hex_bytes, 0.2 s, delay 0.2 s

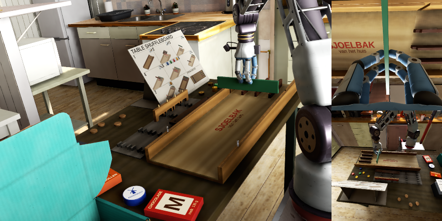R 268 416 1201, 0 100 0, 56 1 83, 4, tips 19 -10 146, 18 10 146, -18 10 146, -18 -10 146. Base. Camera 543, -5 39 92, 99 12 0

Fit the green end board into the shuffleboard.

800800800800800800FFF80080080080080080080080080080080080080273B800
